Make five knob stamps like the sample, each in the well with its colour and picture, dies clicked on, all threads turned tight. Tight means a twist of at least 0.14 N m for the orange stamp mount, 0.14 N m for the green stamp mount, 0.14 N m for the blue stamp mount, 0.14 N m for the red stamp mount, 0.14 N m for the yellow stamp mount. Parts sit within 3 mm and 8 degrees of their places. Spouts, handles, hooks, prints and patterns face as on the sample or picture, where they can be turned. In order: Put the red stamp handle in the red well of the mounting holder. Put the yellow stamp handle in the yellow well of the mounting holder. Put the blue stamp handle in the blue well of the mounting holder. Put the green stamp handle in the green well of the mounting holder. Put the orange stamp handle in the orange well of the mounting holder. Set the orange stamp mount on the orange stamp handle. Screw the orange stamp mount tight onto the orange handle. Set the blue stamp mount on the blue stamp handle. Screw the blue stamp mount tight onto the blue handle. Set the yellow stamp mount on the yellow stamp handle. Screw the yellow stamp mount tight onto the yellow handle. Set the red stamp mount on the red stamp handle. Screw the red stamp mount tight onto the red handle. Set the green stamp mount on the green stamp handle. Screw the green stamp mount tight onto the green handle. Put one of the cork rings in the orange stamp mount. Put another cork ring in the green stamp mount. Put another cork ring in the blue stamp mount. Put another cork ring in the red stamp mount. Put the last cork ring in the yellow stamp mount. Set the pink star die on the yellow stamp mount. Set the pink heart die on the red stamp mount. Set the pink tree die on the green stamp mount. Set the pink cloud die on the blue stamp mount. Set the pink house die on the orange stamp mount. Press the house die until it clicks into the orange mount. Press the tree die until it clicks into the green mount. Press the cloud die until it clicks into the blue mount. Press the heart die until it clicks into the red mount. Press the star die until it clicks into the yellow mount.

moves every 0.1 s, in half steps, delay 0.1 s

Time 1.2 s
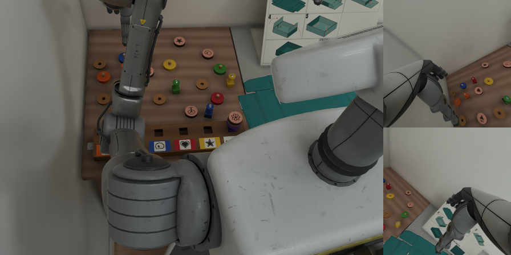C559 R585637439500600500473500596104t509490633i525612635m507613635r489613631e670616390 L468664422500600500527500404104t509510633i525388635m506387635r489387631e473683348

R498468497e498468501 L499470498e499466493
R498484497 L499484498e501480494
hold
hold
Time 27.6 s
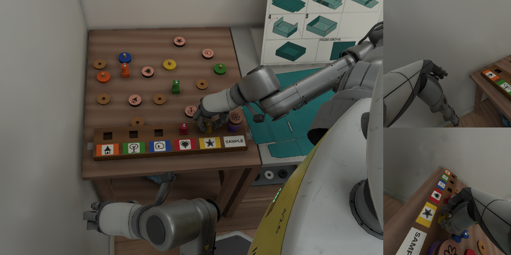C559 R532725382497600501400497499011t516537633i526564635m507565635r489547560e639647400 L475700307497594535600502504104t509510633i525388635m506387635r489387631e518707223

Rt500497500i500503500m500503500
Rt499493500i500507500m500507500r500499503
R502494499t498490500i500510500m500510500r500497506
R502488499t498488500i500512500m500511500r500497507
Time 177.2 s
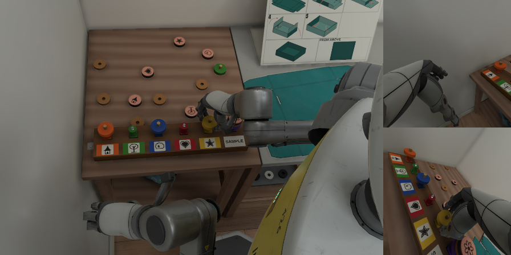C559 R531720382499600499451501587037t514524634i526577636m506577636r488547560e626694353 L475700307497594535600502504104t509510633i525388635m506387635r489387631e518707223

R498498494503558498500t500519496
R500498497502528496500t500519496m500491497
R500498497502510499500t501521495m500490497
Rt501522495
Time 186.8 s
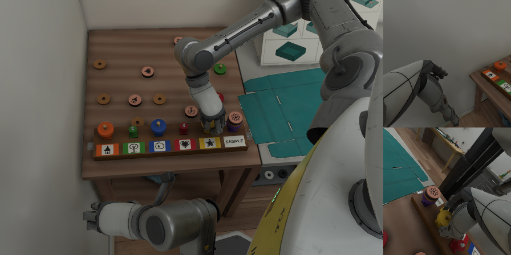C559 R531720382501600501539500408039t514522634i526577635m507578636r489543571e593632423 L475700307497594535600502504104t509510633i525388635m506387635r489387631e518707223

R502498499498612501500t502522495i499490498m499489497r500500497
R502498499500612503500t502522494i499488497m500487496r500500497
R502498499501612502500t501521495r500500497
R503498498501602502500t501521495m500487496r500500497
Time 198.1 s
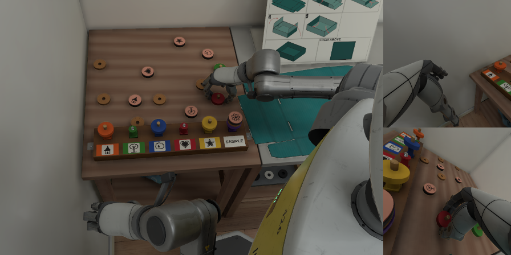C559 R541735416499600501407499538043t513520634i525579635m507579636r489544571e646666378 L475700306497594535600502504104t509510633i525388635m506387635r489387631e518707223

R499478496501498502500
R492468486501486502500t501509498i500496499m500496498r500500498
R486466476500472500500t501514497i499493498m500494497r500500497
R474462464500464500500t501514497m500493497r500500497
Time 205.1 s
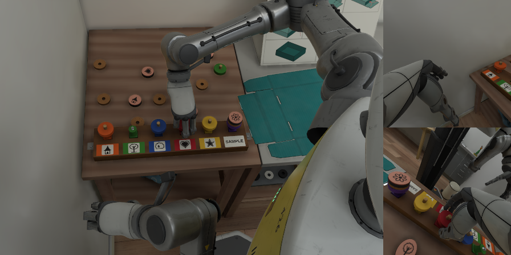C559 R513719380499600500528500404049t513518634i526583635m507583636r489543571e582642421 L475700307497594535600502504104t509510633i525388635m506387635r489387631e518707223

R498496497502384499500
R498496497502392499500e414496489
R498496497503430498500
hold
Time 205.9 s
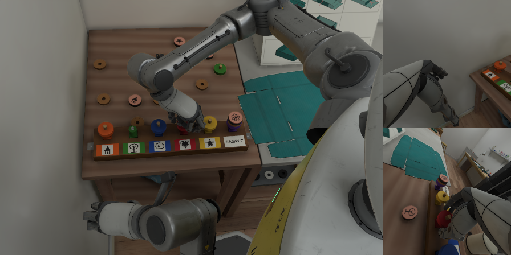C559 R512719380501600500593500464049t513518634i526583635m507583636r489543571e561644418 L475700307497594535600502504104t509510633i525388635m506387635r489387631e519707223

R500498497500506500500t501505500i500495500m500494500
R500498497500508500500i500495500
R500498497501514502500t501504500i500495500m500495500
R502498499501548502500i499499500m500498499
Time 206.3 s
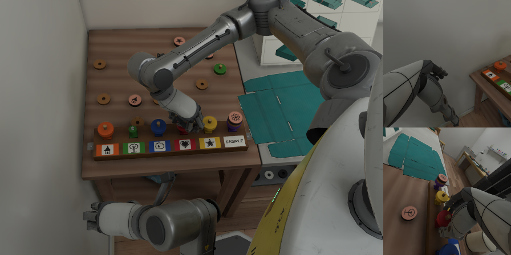C559 R512719380501600500592499460041t514521634i526579635m507579636r489543571e562644419 L475700307497594535600502504104t509510633i525388635m506387635r489387631e518707223

R502498499500584500500t501511498i499496499m500494498r500501498
R502498499498606501500t501519496i499492498m500490497r500500497e574486516
R503498500498612501500t501521495i499491498m500489496r500500497
R502496499500612500500t501521495i499490498m499487496r500500497
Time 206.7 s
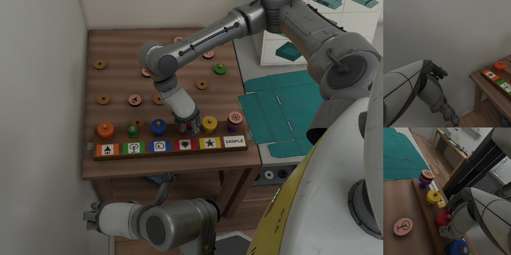C559 R512719380501600501562500421039t514523634i526577635m507578636r489544569e571642421 L475700307497594535600502504104t509510633i525388635m506387635r489387631e518707223

R503496498500610500500t501521495r500500497
R503498498500612503500t501521495i499490498r500500497
R502498499500612503500t501521495r500500497
R502500499500612503500t501521495r500501497
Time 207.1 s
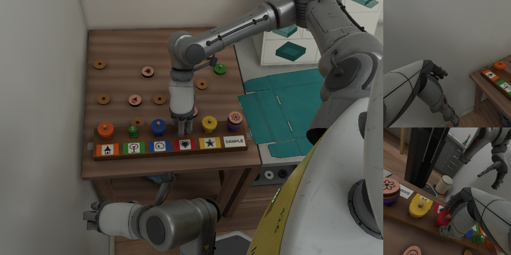C559 R513719379502600500488500401038t514524634i526577635m506578635r489544566e591639422 L475700307497594535600502504104t509510633i525388635m506387635r489387631e518707223

R502500499501610502500t501521495r500501497
R502498496501608504500t501521495e597542459
R502498493501604504500t501520495r500501498
R502498493501606504500t501521495e591636402
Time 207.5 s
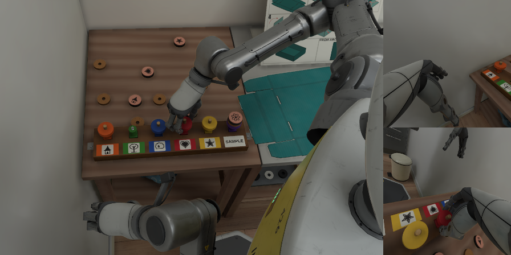C559 R512719379501600499416501446037t514524634i526577635m506578635r489545562e615645414 L475700307497594535600502504104t509510633i525388635m506387635r489387631e518707223

R501498494502610503500t501521495r500501499
R500498497504614502500t501521495r500501499
R500498497503614500500t500521495
R500498497503612500500t500521495
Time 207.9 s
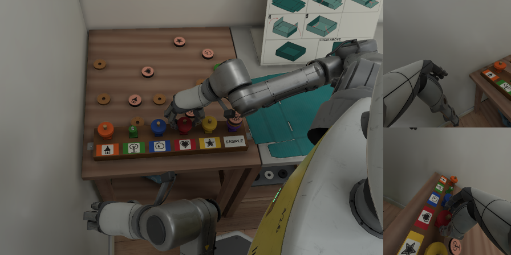C559 R512719379500600499400500509037t514524634i526576635m506578635r489546561e624669395 L475699307497594535600502504104t509510633i525388635m506387635r489387631e518707223

R500498497503612500500t500521495
R500498497503612500500t500521495
R500498497502608499500t500521495e395584379
R499498496503582498500t500521495m501488497
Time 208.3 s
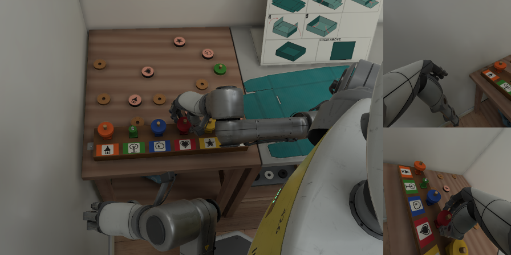C559 R512719379498600499437500578037t514524634i526576635m506578635r489546560e613695365 L475700307497594535600502504104t509510633i525388635m506387635r489387631e518707223

R499498496503552498500t500521495
R500498497502524499500t500521495
Rt500521495
Rt500521495
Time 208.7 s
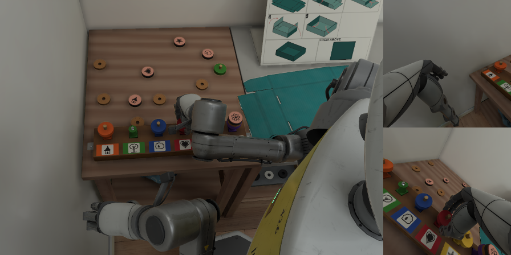C559 R512719379499600500474499597037t514524634i526576635m507578636r489546560e601703353 L475700307497594535600502504104t509510633i525388635m506387635r489387631e518707223

Rt500521495
Rt500517496i498492498m499490497
R500498497500498500500t500506499i499497500m500496499
R500498497500492500500t500499500i500501500m501500500
R502498499500456500500m501501500e547474550
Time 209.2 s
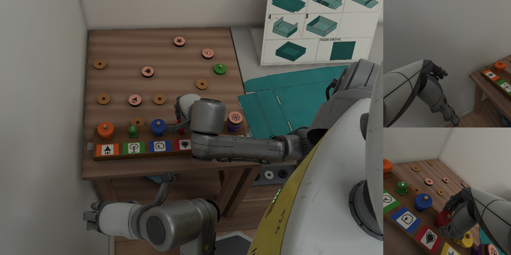C559 R512719379499600500474499596038t514523634i526577635m507578636r489546560e600703353 L475700307497594535600502504104t509510633i525388635m506387635r489387631e518707223

R502498499500414500500i500501500m500501500
R504498499500392500500t500499500i500501500m500501500
R506498498500386500500t500498500i500503500m500502500e593392638
R504498499498386501500t499496500i500504500m500504500
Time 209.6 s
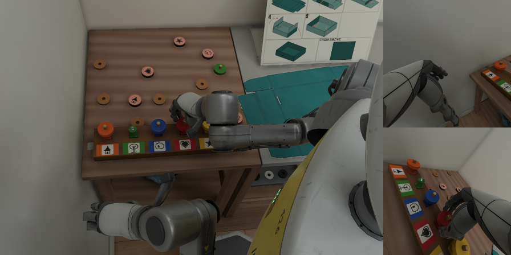C559 R512719379500600501431499572042t514521634i526579635m507580636r489546560e614694368 L475700307497594535600502504104t509510633i525388635m506387635r489387631e518707223

R503498498497384500500
R500496497497384500500t500499500r500498505
R500496497496386501500r500497507
R503496500496388501500i499501500m499500499r500497507
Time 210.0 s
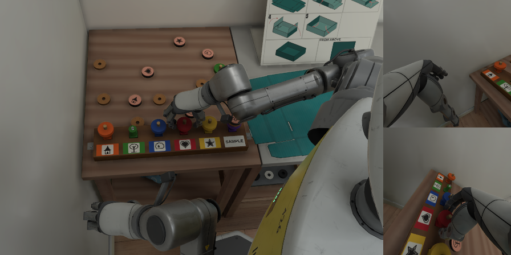C559 R512720379501600501401501488049t513518634i526582635m507584636r489545563e620657406 L475700307497594535600502504104t509510633i525388635m506387635r489387631e518707223

R502494503496392501500r500499506
R502494506497394500500e399386572
R501494504497394500500r500501503
R500494500497390500500
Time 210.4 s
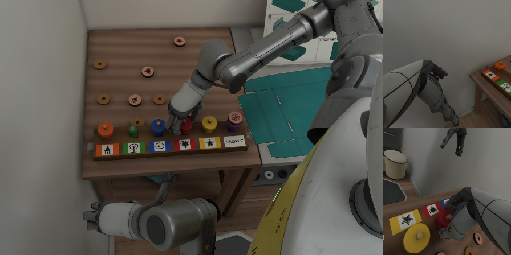C559 R513720380501600501430501428049t513518634i525583635m507584635r489543570e606636420 L475700307497594535600502504104t509510633i525388635m506387635r489387631e518707223

R500492497497386500500
R499494496498386497500
R496496495498386497500
R498496497500384497500
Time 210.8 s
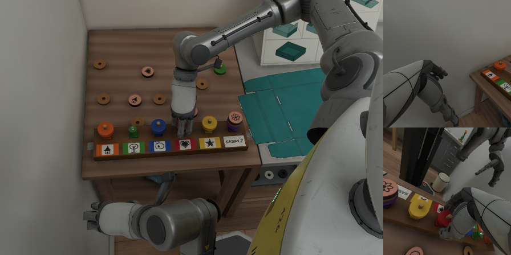C559 R513719380500600500511500401049t513518634i525583635m506584635r489544571e582637423 L475700307497594535600502504104t509510633i525388635m506387635r489387631e518707223

R498496497502384499500
R499498498503384498500
R499498498503386498500
R499496498503418498500
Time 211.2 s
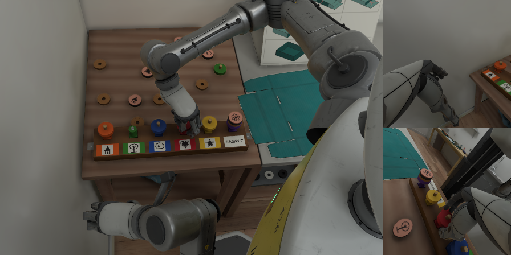C559 R512719380499600500580500440049t513518634i525583635m506584635r489544571e564641420 L475700307497594535600502504104t509510633i525388635m506387635r489387631e518707223

R499496496500462497500
hold
hold
R502498499503502500500t500501500i500499500
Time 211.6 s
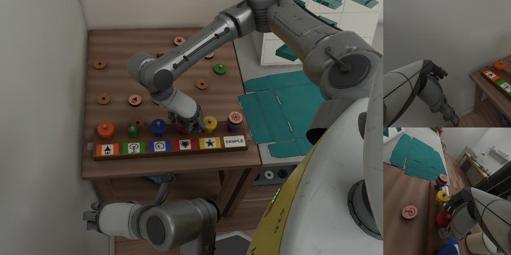C559 R512719380501600500593499464049t513518634i525583635m506584635r489544571e560642419 L475700307497594535600502504104t509510633i525388635m506387635r489387631e518707223

R500498497503506500500t501504500i500496500m500496500
R500498497500508500500t501505500i500495500
R500498497500514500500i500495500m500495500
R502498499500548500500t501504500i500496500m500496500
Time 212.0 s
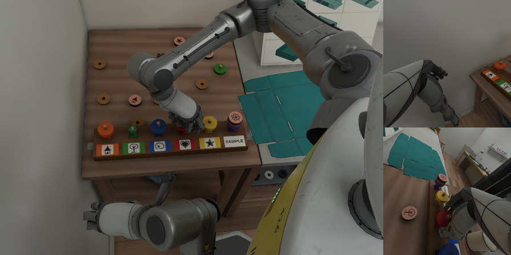C559 R512719380501600501592500460043t514521634i525580635m506581635r489544571e561642419 L475700307497594535600502504104t509510633i525388635m506387635r489387631e518707223

R503498498500584500500i500498500m500499500e554488513
R504498499498606501500t501512498i499495499m500496499r500500498
R503498500498610501500t501520496i499491498m500492498r500500497
R504498499500612500500t502521495i499490498m500491497r500500497
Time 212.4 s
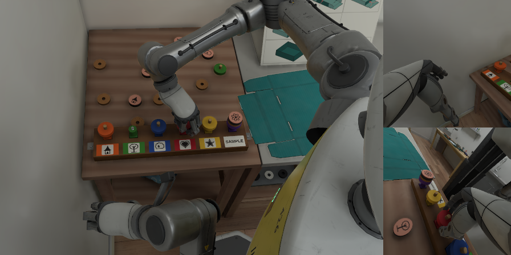C559 R512719380501600500553500415039t514523634i525578636m506579635r489544570e575639422 L475700307497594535600502504104t509510633i525388635m506387635r489387631e519707223

R503498498501610502500t502522495i499488498m500489497r500500497
R503498498500610503500t502521494r500500497e599472503
R502500499500610503500t502521494i499488497r500500497
R502500499500610503500t502521494r500500497
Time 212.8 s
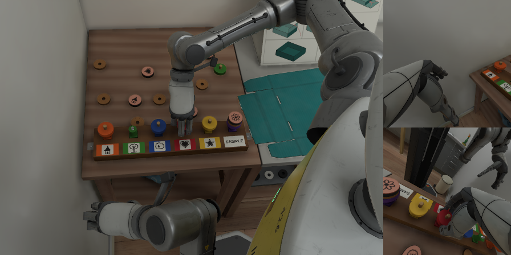C559 R513719380501600500478501402037t514525634i526578636m507578635r489544566e594634423 L475700307497594535600502504104t509510633i525388635m506387635r489387631e518707223

R503500498500608503500t501521495r500501497
R503498495500604503500t501521495r500501497e595538466
R504498492500600503500t501521495r500501497
R502498493502602503500t502521495r500501498e594628416
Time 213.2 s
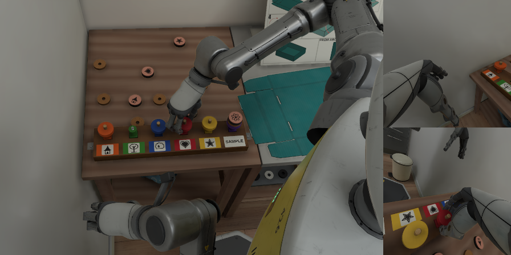C559 R513719379501600499417501444037t514524634i526578635m507578635r489545562e613641416 L475700307497594535600502504104t509510633i525388635m506387635r489387631e518707223

R501498494502606503500t502521495i498488498
R500498497502612503500t502522495r500501499
R500498497502614503500t502522495
R500500497503614500500t502522494
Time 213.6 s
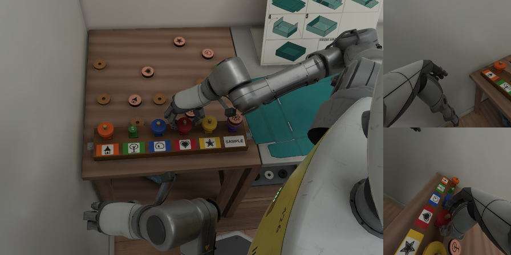C559 R513719379500600499401500515037t514524634i526578636m507578635r489546560e623672392 L475700307497594535600502504104t509510633i525388635m506387635r489387631e518707223

R500500497502612499500t502522494
R499498498502612499500t502522494
R500498497503610498500t502521495e398596377
R499498496503588498500t502521495
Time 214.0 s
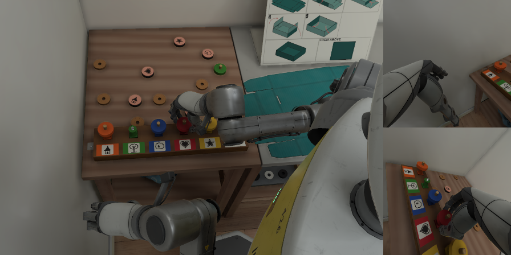C559 R512719379498600498442500581037t514524634i526578636m507578635r489546560e609697364 L475700307497594535600502504104t509510633i525388635m506387635r489387631e518707223

R499498496503558498500t502521495
R500498497502530499500t502521495
Rt502521495
R500498497502502499500t501517496i498490498m500492498
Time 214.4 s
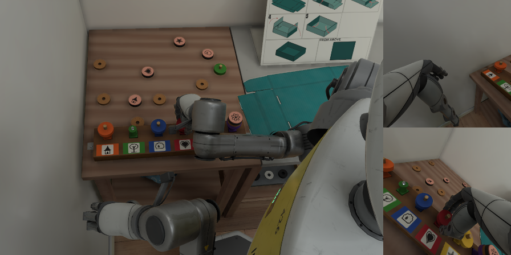C559 R512719379499600500475500597037t514524634i526578636m507578635r489546560e601702356 L475700307497594535600502504104t509510633i525388635m506387635r489387631e518707223

R500498497t501515497i499491498m500493498
Rt501515497
Rt501510498i499494499m500495499
R500498497500496500500t500503500i499499500m500499500
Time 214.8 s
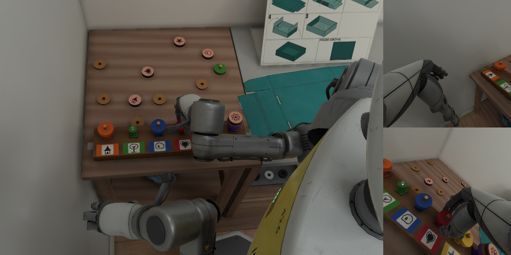C559 R512719379499600500475499597038t514524634i526578636m507578635r489546560e600702356 L475700307497594535600502504104t509510633i525388635m506387635r489387631e518707223

R502498499500482500500t500500499i500501500m500501500
R502498499500442500500t500500499i500501500e561464564
R503500500500406500500t500500499i500501500m500501500
R504498499500388500500t500499500i500501500m500501500e602402629
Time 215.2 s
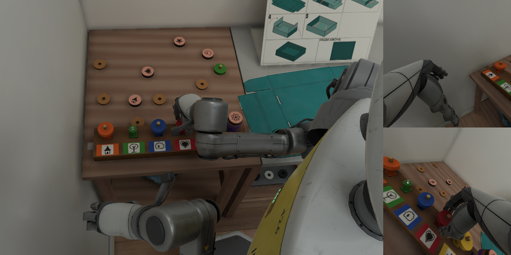C559 R512719379500600500458499591041t514522634i526579636m507579635r489546560e605699361 L475700306497594535600502504104t509510633i525388635m506387635r489387631e518707223

R504498499498386501500t499497501i500504500m500504500
R503496498498386501500t499496501m500505500r500499504
R502496496498386501500m500503500r500497507
R500496497496384501500t500499500r500497507
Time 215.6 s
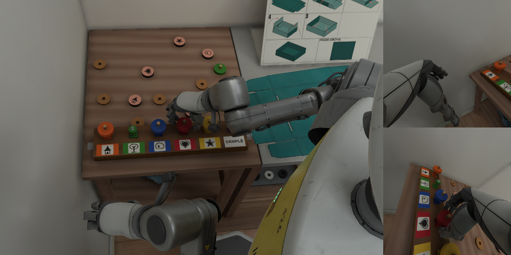C559 R513720379501600501406500533048t513519634i526583636m507583635r489546561e622677388 L475700307497594535600502504104t509510633i525388635m506387635r489387631e518707223

R502496499496386501500m500499500r500499506
R501496502496392501500r500500504
R502496506497396500500r500500503
R501494507497400500500
